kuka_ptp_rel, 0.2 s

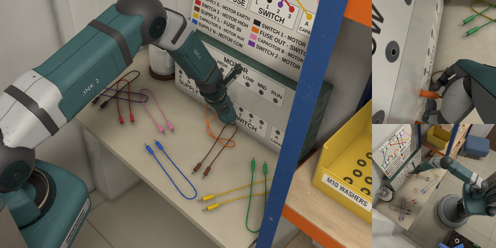R joints 24 66 79 9 126, 693 -262 874, 80 17 -57, -42 -52 -75, 10, tips 15 29 106, 18 64 108, 6 44 67. Torso joints 759. Base. Camera -258 -393 1717, 69 19 -70, 27 -96 1

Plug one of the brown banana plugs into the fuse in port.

PTP_REL {A1 0.00, A2 -0.30, A3 0.47, A4 -0.18, A5 0.00}
GRIP(8.3)
SET_thumb({thumb_x 1.1, thumb_y 1.8, thumb_z 0.2})
SET_index({index_x -0.1, index_y -1.5, index_z -0.4})
SET_middle({middle_x 0.0, middle_y -0.8, middle_z 3.9})
